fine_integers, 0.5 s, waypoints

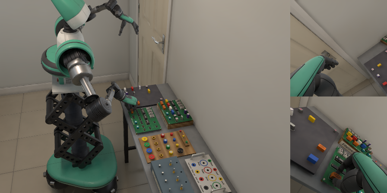R 335 -164 27, 6 0 -100, 100 -1 6, 1, tips 15 35 124, 16 58 125, 7 45 62, -10 43 55, -22 41 51. L 400 201 390, 0 0 -100, -100 0 0, 96, tips 15 12 123, 21 -106 124, 4 -106 125, -13 -107 122, -28 -104 102. Base. Camera 30 -1479 1119, 23 77 -59, 96 -27 2
33452,-16441,2666,22020,21783,631,128,1510,3541,12423,1578,5829,12540,675,4509,6238,-1010,4325,5549,-2172,4149,5072,39955,20096,39012,22216,-22205,-18,9600,1510,1200,12309,2107,-10568,12423,400,-10622,12529,-1252,-10688,12155,-2813,-10439,10221,0,0,0

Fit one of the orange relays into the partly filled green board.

33374,-16521,1906,22018,21777,629,0,1911,6242,11223,2127,3179,11289,675,4509,6437,-1010,4225,5649,-2172,4149,5172,39965,20098,39005,22216,-22205,-18,9600,1510,1198,12309,2108,-10568,12423,400,-10622,12529,-1252,-10688,12155,-2813,-10439,10221,2,-15,-1
